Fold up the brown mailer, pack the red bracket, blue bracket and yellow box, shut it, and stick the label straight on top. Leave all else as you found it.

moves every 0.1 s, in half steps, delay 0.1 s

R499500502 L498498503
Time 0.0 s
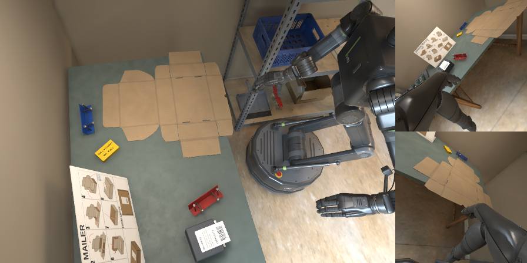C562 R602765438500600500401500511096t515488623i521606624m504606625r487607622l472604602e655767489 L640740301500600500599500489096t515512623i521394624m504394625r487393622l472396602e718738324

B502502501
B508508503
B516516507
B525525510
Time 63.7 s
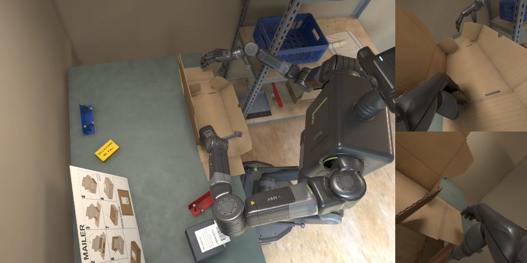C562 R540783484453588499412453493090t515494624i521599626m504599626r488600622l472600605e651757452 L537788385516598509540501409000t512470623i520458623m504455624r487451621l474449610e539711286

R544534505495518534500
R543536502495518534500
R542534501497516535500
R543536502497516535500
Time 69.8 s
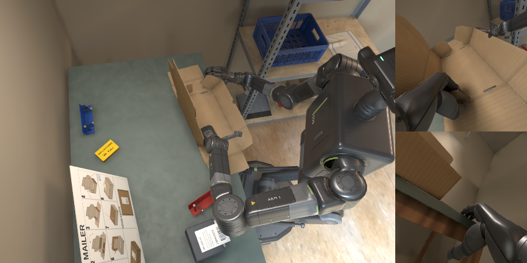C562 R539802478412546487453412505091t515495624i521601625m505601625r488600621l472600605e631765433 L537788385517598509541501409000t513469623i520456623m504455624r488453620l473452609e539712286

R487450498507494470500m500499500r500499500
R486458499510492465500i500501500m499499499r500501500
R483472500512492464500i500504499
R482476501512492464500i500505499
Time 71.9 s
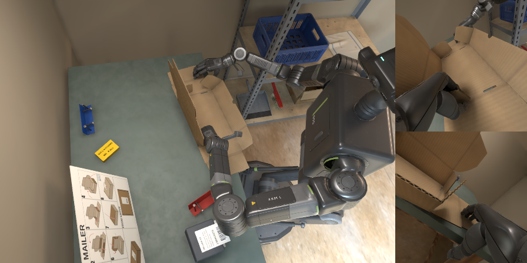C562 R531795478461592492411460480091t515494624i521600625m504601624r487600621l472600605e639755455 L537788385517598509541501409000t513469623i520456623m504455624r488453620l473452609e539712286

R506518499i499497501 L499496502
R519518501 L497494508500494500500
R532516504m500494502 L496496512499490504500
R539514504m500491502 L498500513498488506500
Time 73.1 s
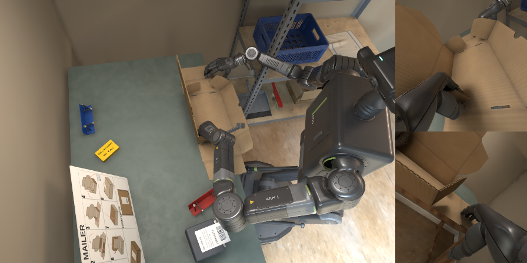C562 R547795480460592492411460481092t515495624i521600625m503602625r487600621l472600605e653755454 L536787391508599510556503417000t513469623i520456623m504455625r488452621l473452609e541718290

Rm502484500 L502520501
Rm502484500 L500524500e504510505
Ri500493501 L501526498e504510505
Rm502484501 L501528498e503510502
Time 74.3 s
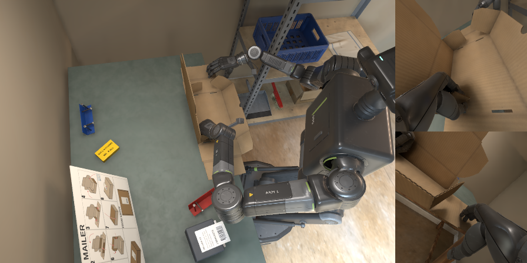C562 R549792479459591492411458482080t515494624i522594626m506585626r487600621l472600605e656754455 L535789392508600500556495418000t513470623i520456623m504456623r488452621l473452609e540717296

R522494501496520529500m499513499
R524502505496522529500m499511499
R527508507496520529500i500501500m499505500
R530514510495520531500
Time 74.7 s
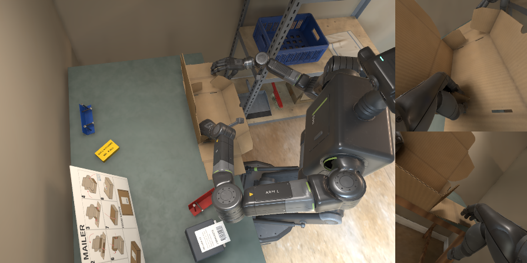C562 R552790480443582496418443494089t515494624i521599625m505597625r487600621l472600605e662759443 L535789392508600500556495418000t513470623i520456623m504456623r488452621l473452609e539716296

R532518511496520529500
R529520511496520529500
R528524513496520529500
R525536513496520529500
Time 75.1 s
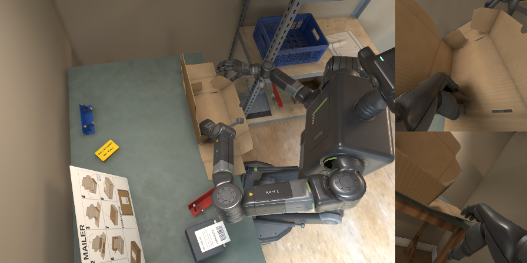C562 R558793482428569502431428506090t515494624i521599625m504599625r487600621l472600605e661765428 L535789392508600500556495418000t513470623i520456623m504456623r488452621l473452609e539716296

R521552515494520528500
R511576515494520528500
R498586513497518525500
R475562504498512516500
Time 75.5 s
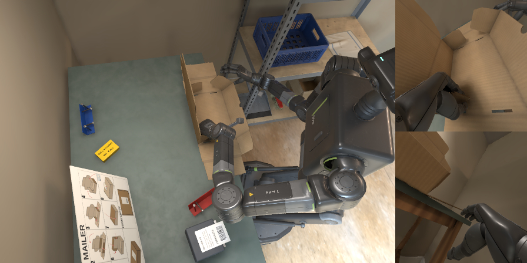C562 R562804486415552511451415518090t515494624i521599625m504599625r487600621l472600605e651768419 L535789392508600500556495417000t513470623i520456623m504456623r488452621l473452609e539716296

R455526497500506507500
R444502491
R448494489500498497500
R465468490492492497500
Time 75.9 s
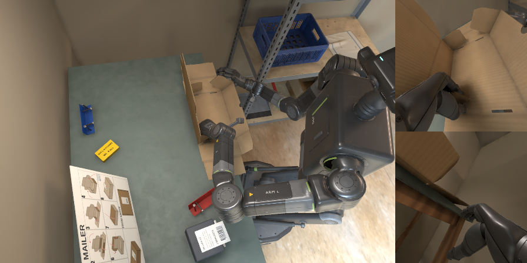C562 R555809485413546514457412521090t515494624i521599625m504599625r487600621l472600605e639768420 L535789392508600500556495418000t513470623i520456623m504456623r488452621l473452609e539716296

R485440494484486495500e540500500
R498422493478482493500e561498508
R502420491478482493500e566494518
R502424484476480492500e563492526
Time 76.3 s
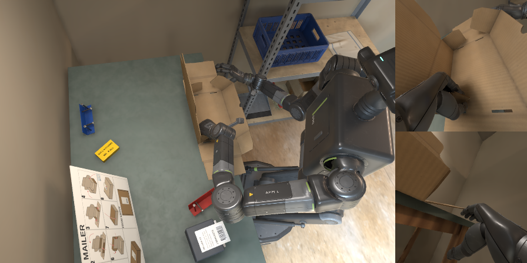C562 R551798483414550501451416526090t515494624i521599625m504599625r487600621l472600605e644768421 L535789392508600500556495418000t513470623i520456623m504456623r488452621l473452609e540716296

R504432478473478490500
R505436474472478487500
R507440470472478484500
R508446469474480481500
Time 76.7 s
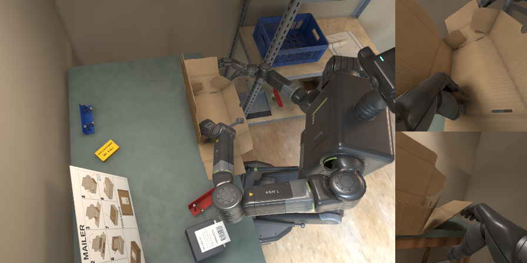C562 R552787479418554483443424531090t515494624i521599625m504599625r487600621l472600605e656766427 L535789392508600500556495418000t513470623i520456623m504456623r488452621l473452609e539716296

R508452469475480479500
R508454466474480481500
R507456460473482483500i501502500
R502462450468488489500e535472533
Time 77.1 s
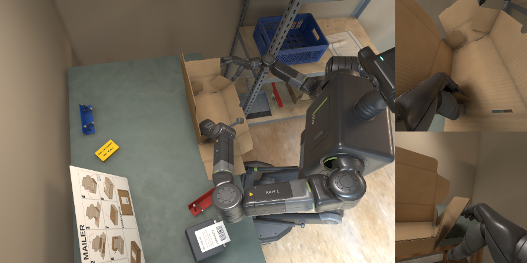C562 R555776471431560460428440535090t515494624i520598625m504599625r487600621l472600605e667760438 L535789392508600500556495418000t513470623i520456623m504456623r488452621l473452609e540716296

R500470446466496495500
R497482460476500499500
Ri501500500
R495498496
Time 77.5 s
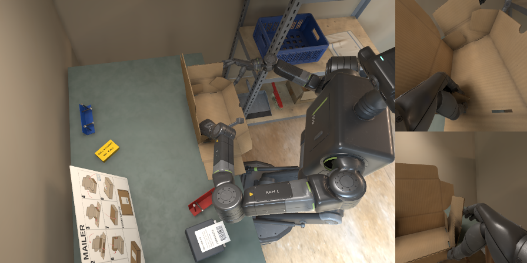C562 R556771463434554448425449542090t515494624i521600625m504599625r487600621l472600605e673756442 L535789392508600500556495418000t513470623i520456623m504456623r488452621l473452609e540716296

hold
hold
R491500488507500510500t500507500i501495500m500495500r500494500l501496502
R484500478514498518500t500512500i500489500m500489500r500488500l501491504
R478500469517498525500t500500501i500488500m500488500r500487500l501490504
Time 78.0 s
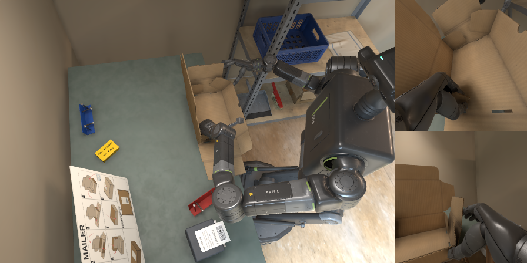C562 R556771461432552449427445541084t515498624i521597625m504596625r487596621l472597606e672757440 L535789392508600500556495418000t513470623i520456623m504456623r488452621l473452609e540716296

R478500472518498526500t500498500i500493500m500495500r500496500l500493502
R482502474515500526500t501508500i500500501m500502500l500499500
R487500478514500525500t501512500m500504500
R490496480514492515500i501500500m500502500r501500500l500501500
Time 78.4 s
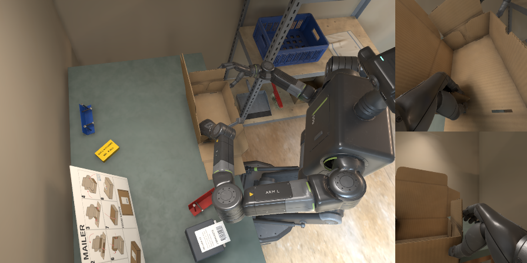C562 R552770457424545454438430534072t515503625i520590626m504590625r487589621l473589609e666763429 L535789392508600500556495418000t513470623i520456623m504456623r488452621l473452609e539716296

R493490485518486506500i501497500m500499500r500499500
R494488488524480498500t502504500i501497500r500498500l500498501
R497488488527480497500t501506500m500498500r500497500
R496488485530478497500t501507500m500498500l500498500
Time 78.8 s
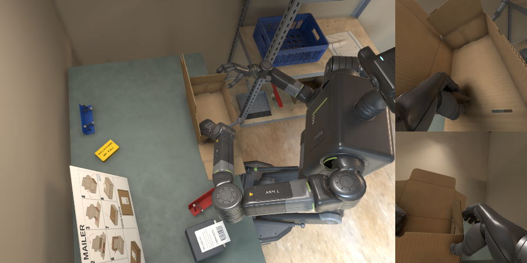C562 R552769454426548453438424519067t515507625i520587626m504590625r487587621l473589609e663764429 L535789392508600500556495418000t513470623i520456623m504456623r488452621l473452609e540716296

R496488485532478496500t500506500i501499500m500497500r500497500l500497500
R495492486532480496500i501498500
R494496488532482496500t499503500
R494500488531482498500e499486539
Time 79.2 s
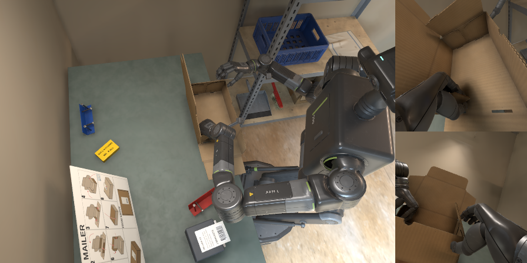C562 R552768452432558454436423498061t515511625i519587626m504587625r487584621l473586609e663762437 L535788392508600500556495418000t513470623i520456623m504456623r488452621l473452609e540716296

R494502488534482498500
R495504489534482498500t499505500i502497500m500498500r500498500l500498500
R495506489536484499500m500497500r500497500
R495508489534484500500t500506500i501497500l500498500
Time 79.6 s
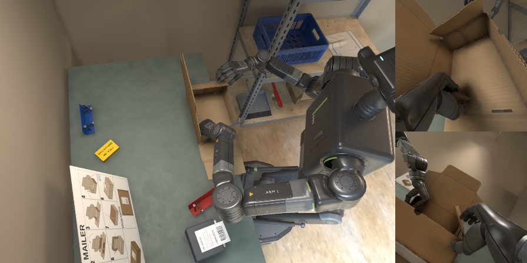C562 R552768451438569462437428471059t516512625i520585626m504586625r487583621l473585609e663759443 L535789392508600500556495418000t513470623i520456623m504456623r488452621l473452609e539716296

R497508490534486500500t499506499m500498499r500498500l500498500
R496508495536486502500t499506499i501496500m500497500r500498500l500497500
R497506500536488502500t499503500m500498500r500498500
R496506505536488502500t498501500i501497500r500498500
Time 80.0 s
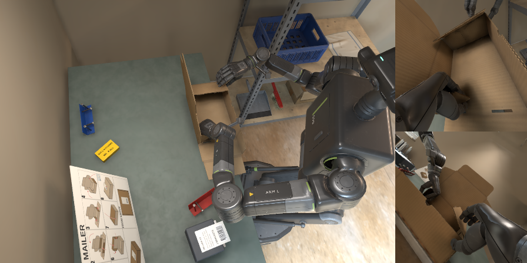C562 R552770450440575473442436450052t517516624i520585626m504582625r488580621l473581609e663757448 L535789392508600500556495418000t513470623i520456623m504456623r488452621l473452609e539716296

R497506508538488503500t498499500i501498500m500501500
R497508508538488503500i501495500m500499500r500498500l500498500
R498510509536490504500t498499500i501495500r500498500
R498510509535490506500
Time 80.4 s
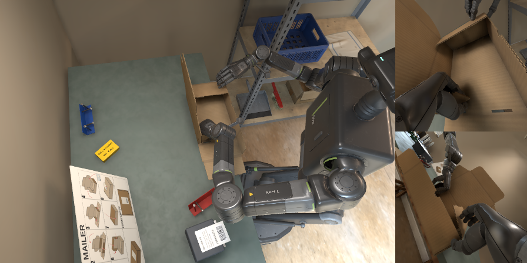C562 R552771452440579487448449432054t517516624i521587626m504582625r488578621l472580609e663754452 L535789392508600500556495417000t513470623i520456623m504456623r488452621l473452609e539716296

R500510510534490508500t499499500
R498508509524492505500
Rt500494500i500496500m500503500r500507500l501504500
Ri500495500r500508500l500508500
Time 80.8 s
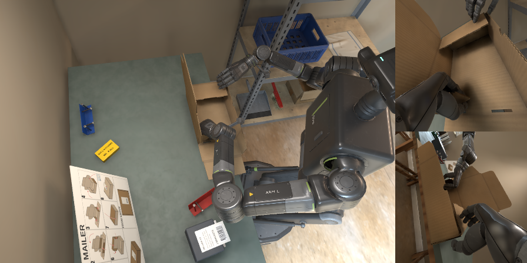C562 R552771453436577498455460420055t515515624i521588625m504581625r488577622l472579609e663753453 L535789392508600500556495417000t513470623i520456623m504456623r488452621l473452609e539716296

Ri500494500
Ri501493500
Ri501492500
R497500500500500500500i501492500 L497500500500500500500
